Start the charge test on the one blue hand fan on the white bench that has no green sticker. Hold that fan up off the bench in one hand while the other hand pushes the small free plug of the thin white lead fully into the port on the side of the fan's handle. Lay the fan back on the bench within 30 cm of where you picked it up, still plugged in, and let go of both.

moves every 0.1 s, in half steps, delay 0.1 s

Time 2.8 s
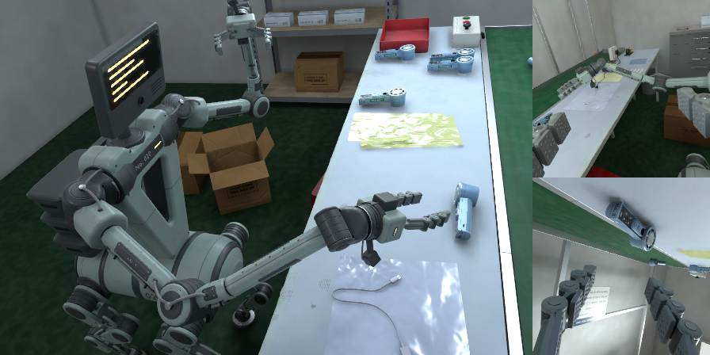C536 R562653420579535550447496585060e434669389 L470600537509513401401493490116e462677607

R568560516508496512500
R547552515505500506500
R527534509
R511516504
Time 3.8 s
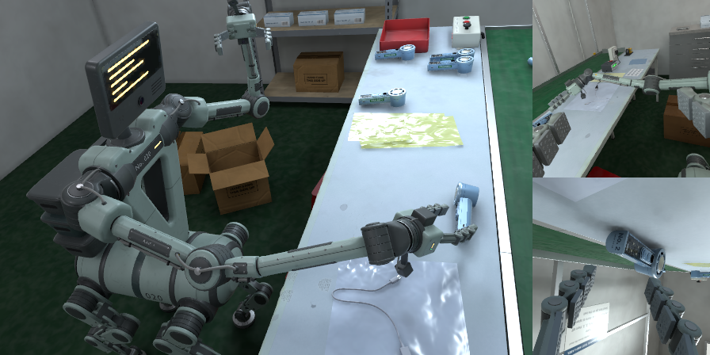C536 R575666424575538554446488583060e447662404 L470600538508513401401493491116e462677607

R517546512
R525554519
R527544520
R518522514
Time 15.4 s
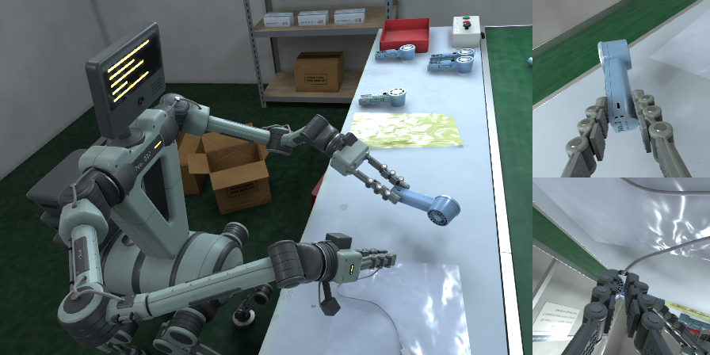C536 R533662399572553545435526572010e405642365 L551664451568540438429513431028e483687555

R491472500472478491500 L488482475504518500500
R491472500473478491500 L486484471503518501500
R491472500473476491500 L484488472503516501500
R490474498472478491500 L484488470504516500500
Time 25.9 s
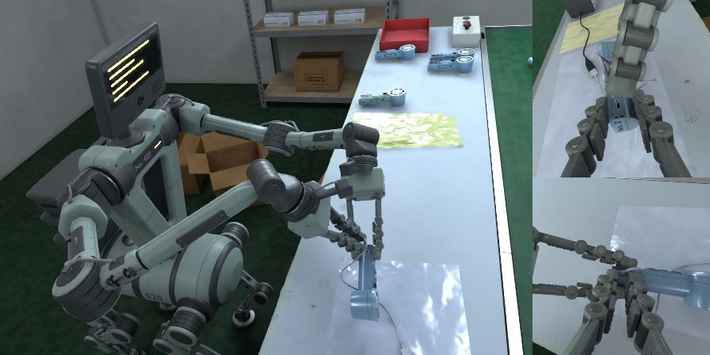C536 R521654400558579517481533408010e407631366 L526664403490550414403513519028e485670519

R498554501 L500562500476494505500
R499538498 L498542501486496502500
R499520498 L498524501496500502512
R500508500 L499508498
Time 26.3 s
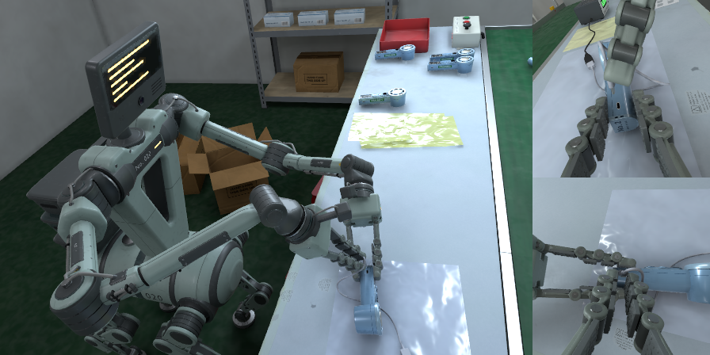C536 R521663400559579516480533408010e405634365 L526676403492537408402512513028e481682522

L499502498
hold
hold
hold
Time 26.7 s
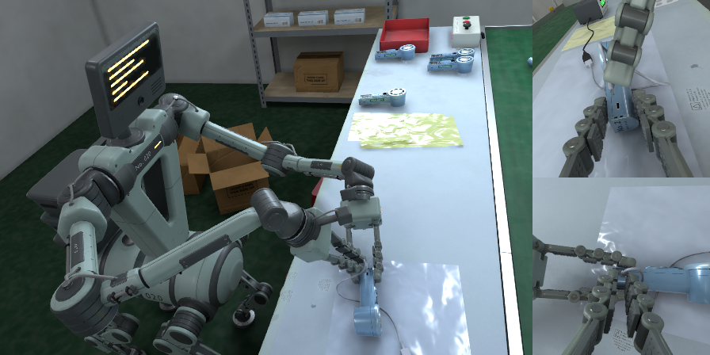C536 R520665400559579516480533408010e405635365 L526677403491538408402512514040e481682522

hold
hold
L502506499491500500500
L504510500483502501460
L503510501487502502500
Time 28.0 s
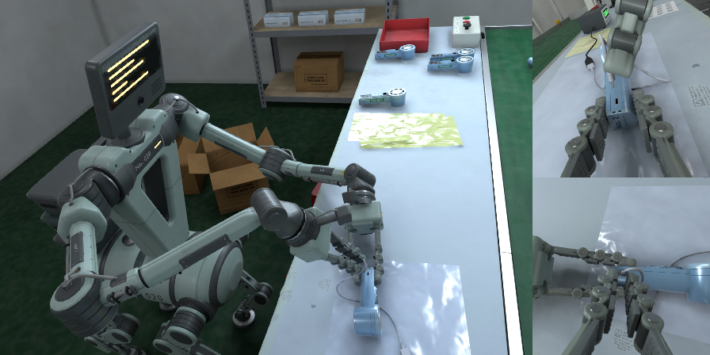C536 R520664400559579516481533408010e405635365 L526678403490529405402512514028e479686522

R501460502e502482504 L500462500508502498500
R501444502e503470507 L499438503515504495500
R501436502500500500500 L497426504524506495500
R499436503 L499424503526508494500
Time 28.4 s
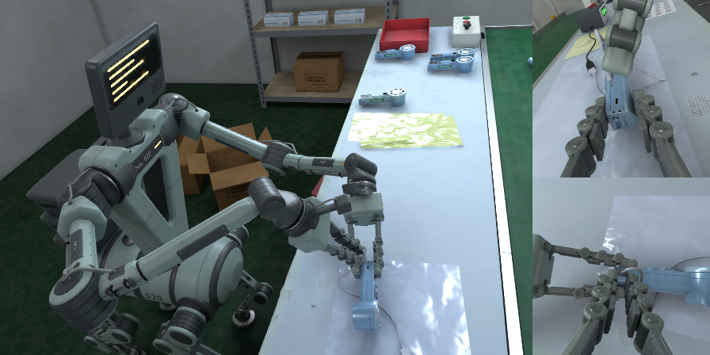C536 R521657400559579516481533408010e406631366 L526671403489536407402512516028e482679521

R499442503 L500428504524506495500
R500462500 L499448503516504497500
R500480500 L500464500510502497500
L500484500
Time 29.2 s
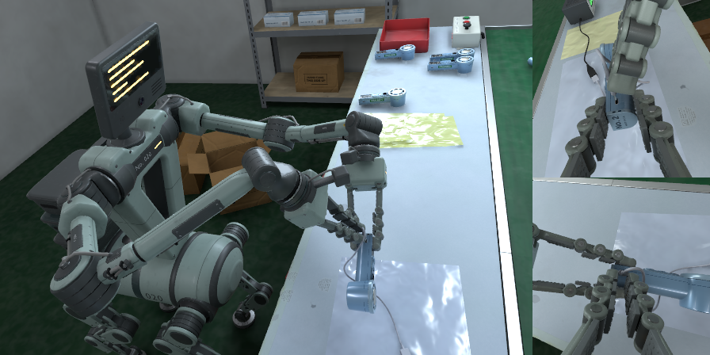C536 R520644400559579516481533408010e408626368 L526654404487555418403512523028e486656515

R503508501
R503510501504498498500
R501506502
R499504498500498500500 L500498500
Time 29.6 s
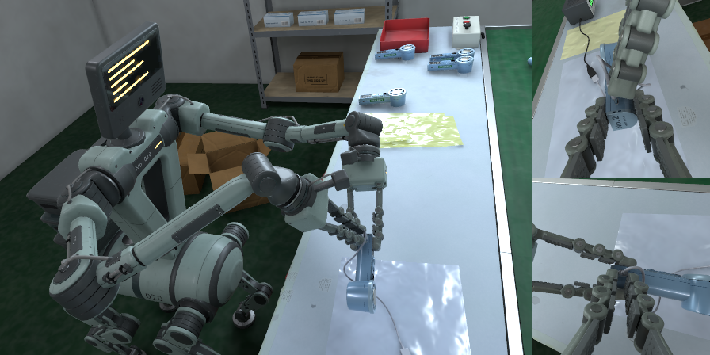C536 R521646401560578518482536408010e407628367 L526654404487555418403512523028e486656515

R499504498
R499504498500498500500
hold
hold
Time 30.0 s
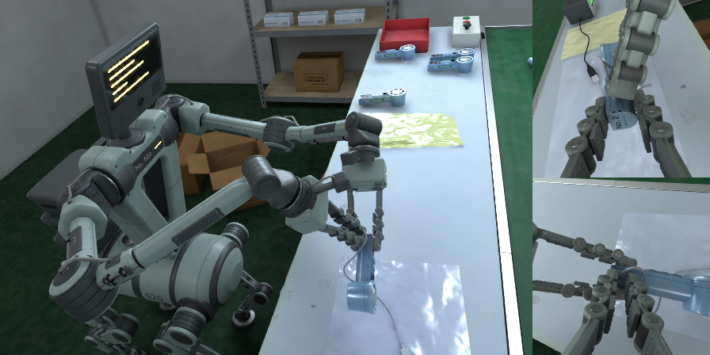C536 R521646400561577519483536408010e407628367 L526655404487555418403512523028e486656515

R500502500498500501500
hold
hold
R499504498498504501500
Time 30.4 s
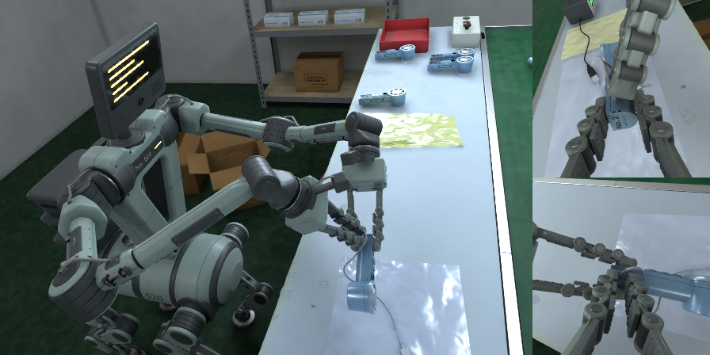C536 R521646400561577519483536408010e407628367 L526654404487555418403512523028e486656515

R499504498496508502500
R498504496492504502500
R499504494490496503500
R499504494488500503500
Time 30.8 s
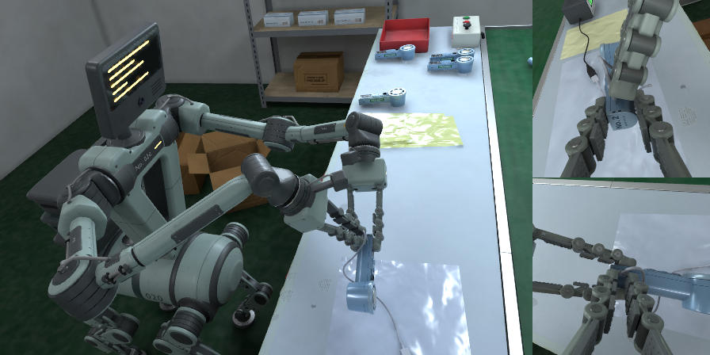C536 R521646400561578515481533408010e407628367 L526655404487555418404512524028e486656514

R500504496487506506500
R500502500485504505500
R502504499485500505500
R502506499487500504500
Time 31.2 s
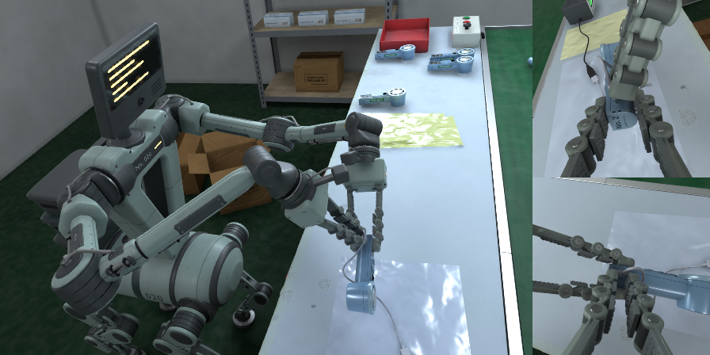C536 R521646401559580507480523405010e409625369 L526655403487555418404512524028e486656514

R501508502490504503500
R502512504
R503514505500500500500
R502514504504500498500
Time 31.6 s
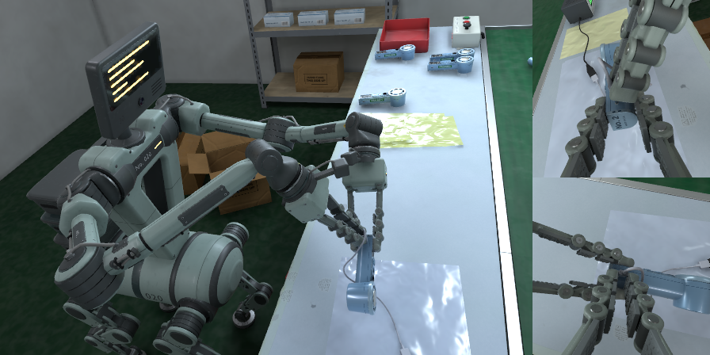C536 R521646401559581502479518404010e410624370 L526655404487555418403512523028e486656514

R502514504504500500500
L497492499497502499500
hold
hold
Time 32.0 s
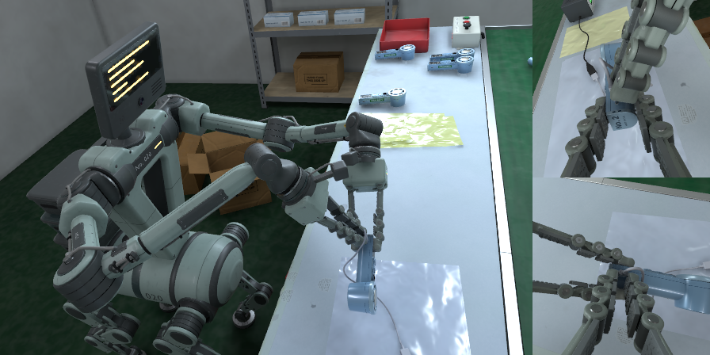C536 R521647402560580504479521404010e409625369 L527655404487556418404512524028e486656515

R498500501
R497492499501500502510
R498494501501500502506
hold
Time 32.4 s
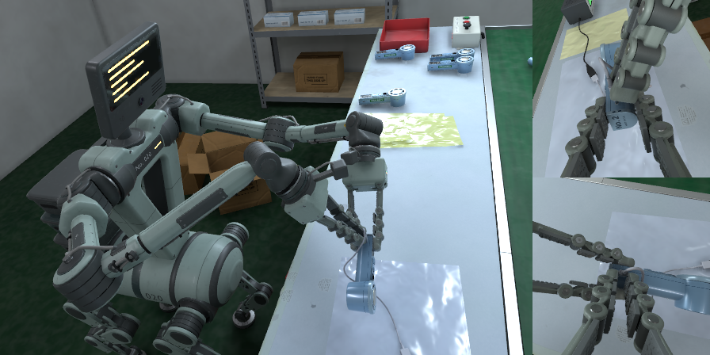C536 R521646401560580504479521404010e409624369 L526654404486555418404512524028e486656514

hold
hold
hold
R500498500501500502500
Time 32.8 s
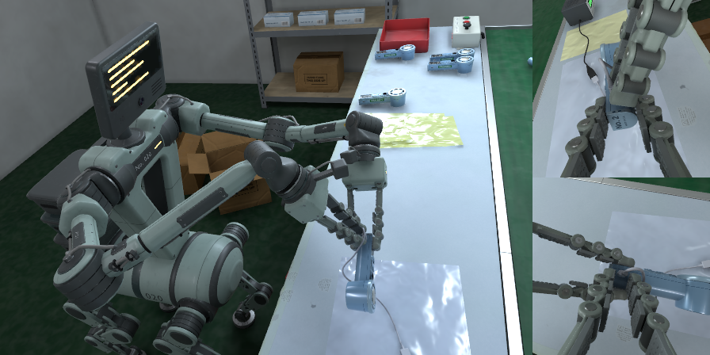C536 R521646401559580504479521405015e410624369 L526654404486555417404512524028e486656515

R505492497502496514500
R511486495507494528500
R513484494507492534500
R511486495507492532500 L500500500
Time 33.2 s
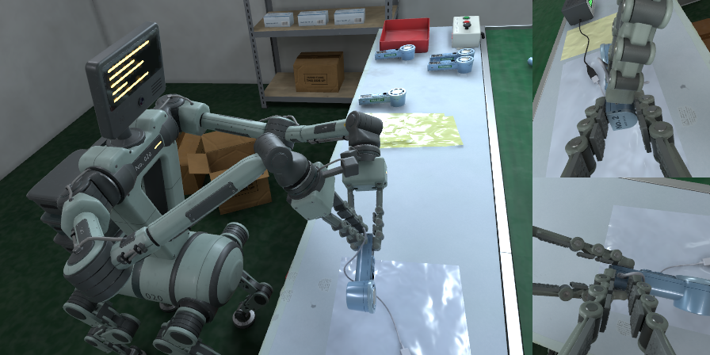C536 R522645401550586508479521405016e415622373 L526654404486555418404512524028e486656515

R508490498504496518500
hold
R499498498
R499498498498500501484
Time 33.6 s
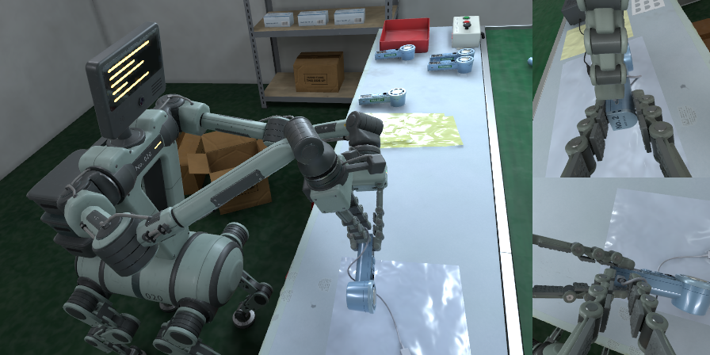C536 R524643400536593513479521404016e424619380 L526654404486555418404512524028e486656515

hold
R500500500
hold
hold
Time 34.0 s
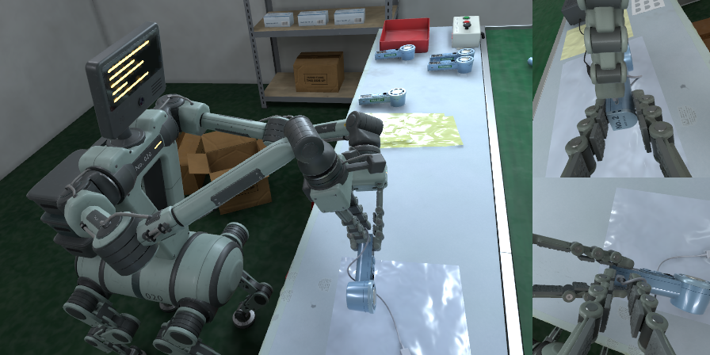C536 R524643400535593512479520404016e424618381 L526654404486555418404512524028e486656515

hold
hold
hold
hold
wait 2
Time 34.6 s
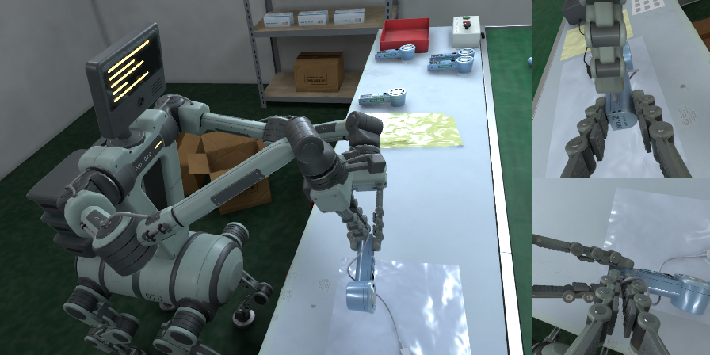C536 R524643400535593512479520404004e424618381 L526654404486555418404512524028e486656514

hold
hold
hold
R501506502502500499500
R502516504
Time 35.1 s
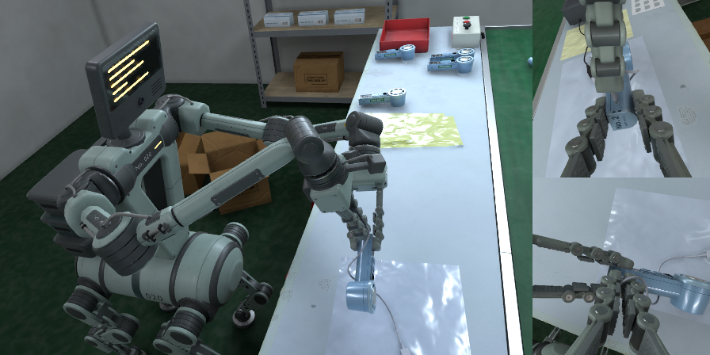C536 R524643400535593512479520404003e424618381 L526654404486555418404512524028e486656515

R504522503503500501500
R504526503
R500526504502500499500
R497528504501500497500
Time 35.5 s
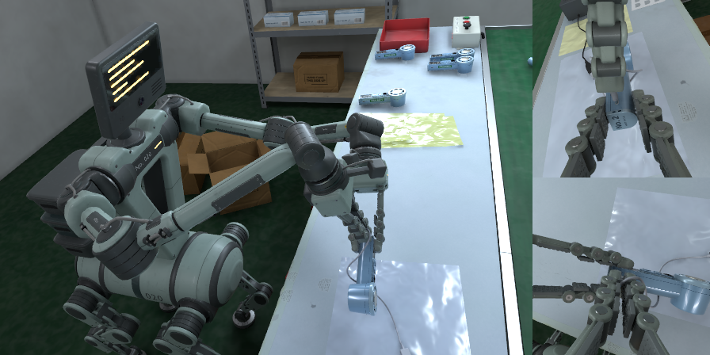C536 R524645400537592513479522405003e423620379 L527657404486556419404511524028e486656515

R504526500503498505500
R513526498505496515500
R511526504499498512500
R504528509493502503500
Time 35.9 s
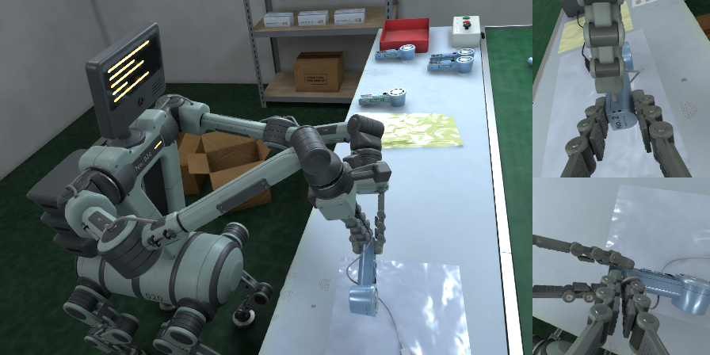C536 R525646400533593516480523405003e426620382 L527658404487557419403511523028e486656514

R499528507494502496500
R497530504499502494500
R499530498506500499500
R503526496508496507500
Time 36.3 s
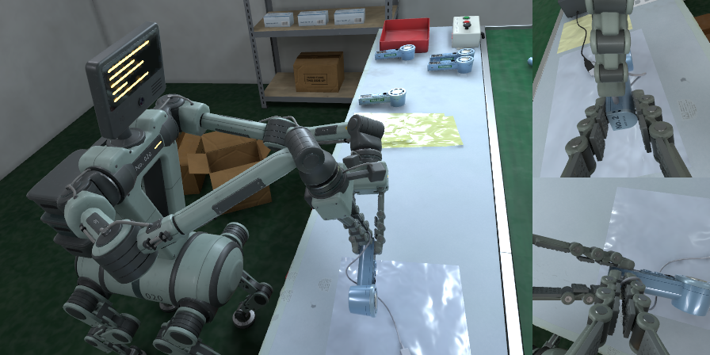C536 R524647401538592513479522405003e423621379 L527657404486557419404511524028e486656515

R504524500503498507500e510500506
R502524504497502504500
R502522504496502502500
hold
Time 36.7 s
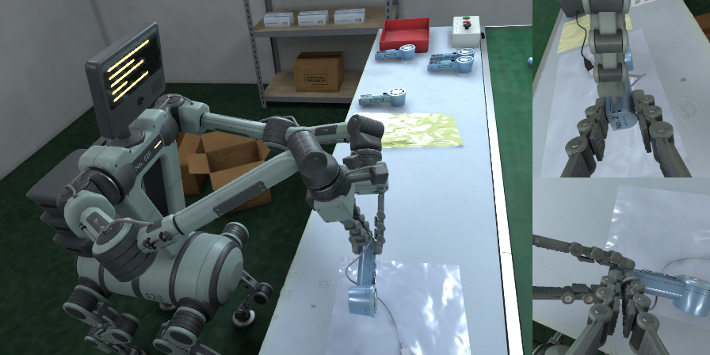C536 R525647401536592515479524405003e424621379 L527657404487557419404511524028e486656514

hold
hold
R498510501496500502500
R496496500
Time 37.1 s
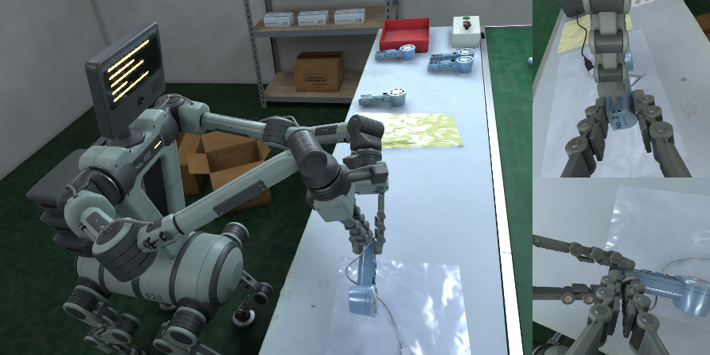C536 R525647401536592515479524405003e424621379 L527657404487557419403511524028e486656515

R496488500496500502500
R497488499498500501500
R497492499
R499496498
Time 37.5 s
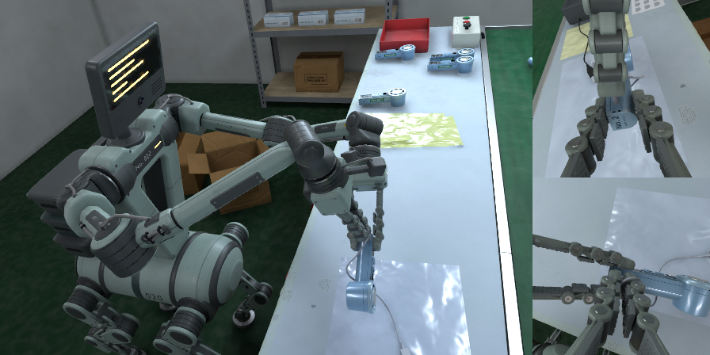C536 R524644400536592513479522405003e424619380 L526654404486555418404512524028e486656515

hold
hold
hold
R500498500500500500524
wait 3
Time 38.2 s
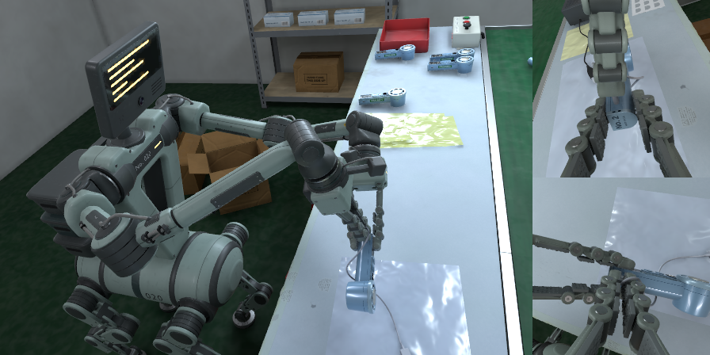C536 R524644400536593513479522405003e424618380 L526654404486555418404512524028e486656515

hold
hold
hold
hold
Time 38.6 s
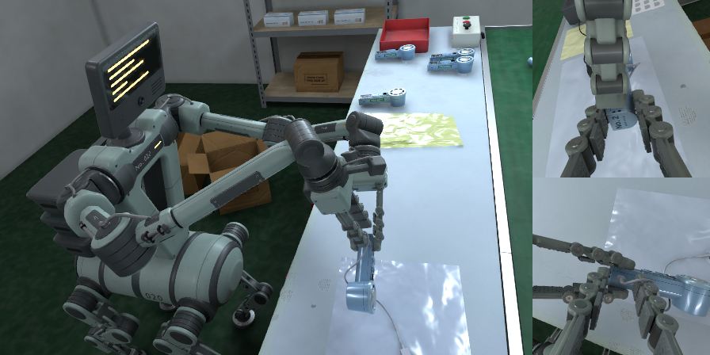C536 R524643400536592513479522405030e424618380 L526654404486555418404512524028e486656515

R495488498
R487468495
R473444495
R461430497
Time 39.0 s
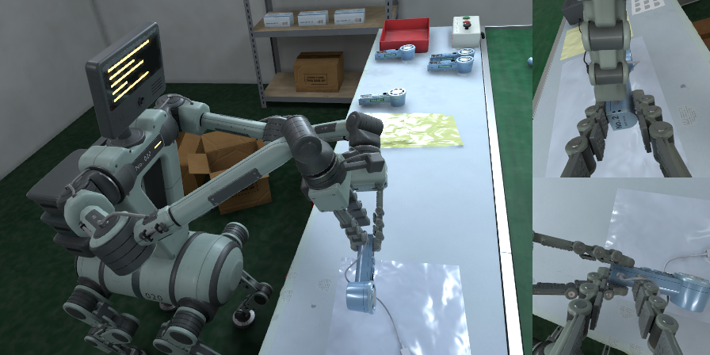C536 R523640400536592513479522405030e423617380 L526654404486555418404512524028e486656515

R450426502 L505498502496496500500
R440432509 L513500505489490501500
R434438516 L533506513484484503500
R432440519 L560514523479478503500
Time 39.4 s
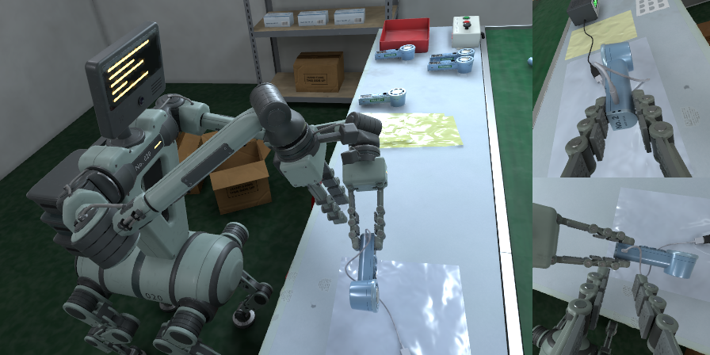C536 R512625400536592513479522405030e417611379 L528654404489552415403513520028e487658517

R436448519 L578524529479476501500e500550529
R450460515 L585536530479478501500e495550522
R469474510 L579550526479478503500e491552518
R488490503 L572564525481480502500
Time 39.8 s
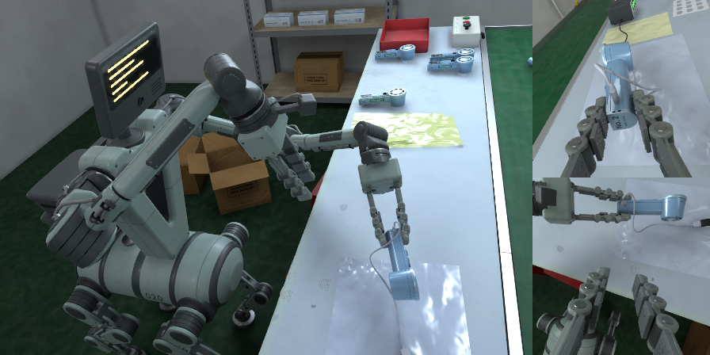C536 R498613404536592513479522405030e410607377 L545661411505537407401512500028e486671524

R498498501 L551568518487484500500
L528562509493492499500
L510544502
L503526501
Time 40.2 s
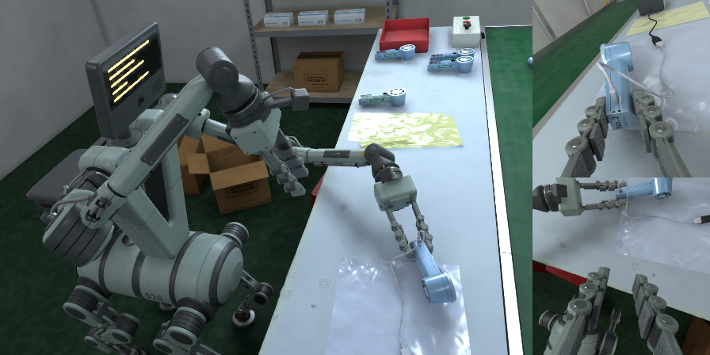C536 R497612404536592513479522405030e410607377 L555675414514529405401512489028e483679525

L498514501500500500522
L498506501
hold
hold
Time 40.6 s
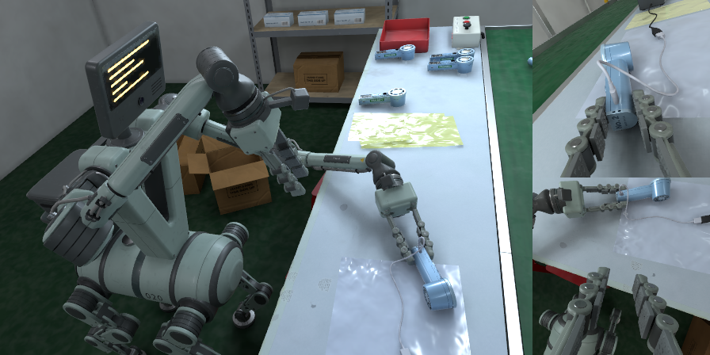C536 R497612404536593513479522405030e410607377 L555678414514529405401512489029e483680525

hold
hold
hold
hold
L497488521
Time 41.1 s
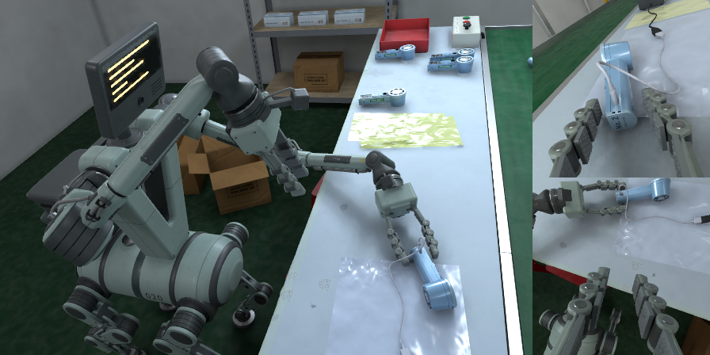C536 R497612404536593513479522405030e410607377 L555678414514529405401512489050e483680525

L494474547
L492454566
L491436569
L491420564
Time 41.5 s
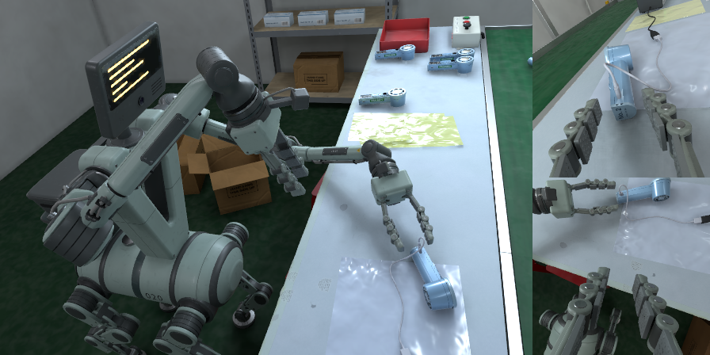C536 R497612404536593513479522405030e410607377 L553670425514529405401512489050e485681537

L492414557
L494426543e513474523
L496444529e510480511
L498470514
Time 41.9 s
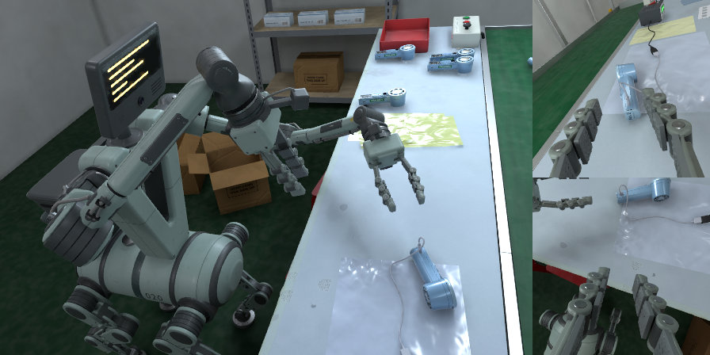C536 R497612404536592513479522405030e410607377 L552654436514529405401512489050e488676543

hold
hold
hold
hold
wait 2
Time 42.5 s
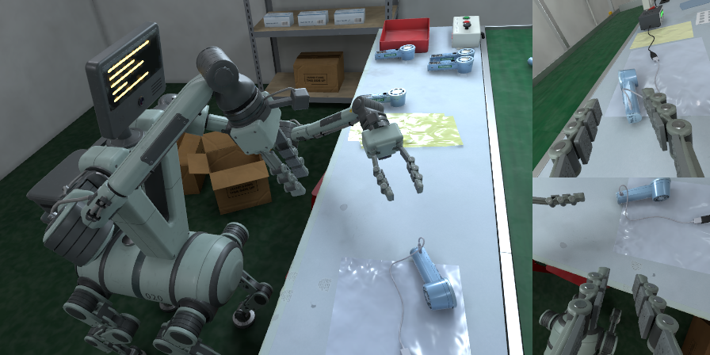C536 R497612404536593513479522405030e410607377 L552651437514529405401512489050e488676543

hold
hold
hold
hold
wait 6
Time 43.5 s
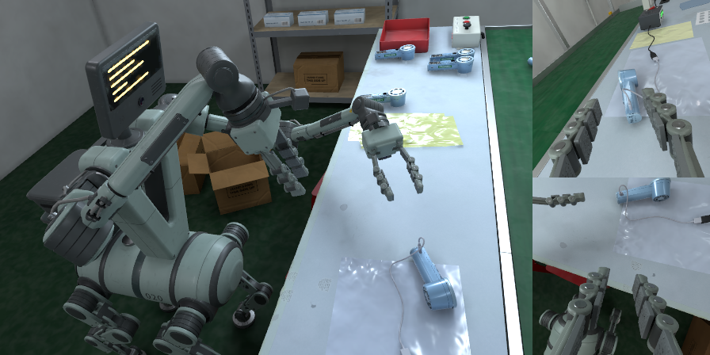C536 R497612404536593513479522405030e410607377 L552651437514529405401512490050e488676543

done
